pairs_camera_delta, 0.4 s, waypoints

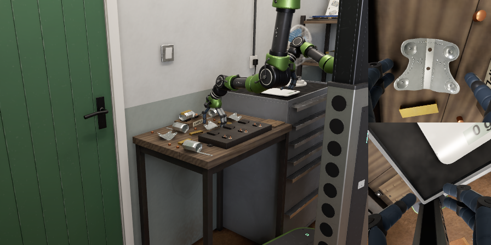R 567 -199 1968, 2 96 28, 95 -10 29, 39, tips 0 -29 145, 12 28 146, -12 28 146. L 157 3 1887, 2 96 28, -76 -17 63, 105, tips 0 62 145, 12 -60 147, -12 -60 147. Base. Camera 558, -2 -96 -28

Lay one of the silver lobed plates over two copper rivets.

R: position x=+0 y=+0 z=+0 grip=-1 thumb thumb_x=+0 thumb_y=+0 thumb_z=+0 index index_x=+0 index_y=-1 index_z=+0 middle middle_x=+0 middle_y=-1 middle_z=+0 | L: position x=+0 y=+7 z=+2 rotation rx=+0.1 ry=+0.0 rz=+0.1 grip=+1 thumb thumb_x=+0 thumb_y=+0 thumb_z=+0 index index_x=+0 index_y=+0 index_z=+0 middle middle_x=+0 middle_y=+0 middle_z=+0 | base forward=+0 left=+0 turn_left=+0.0
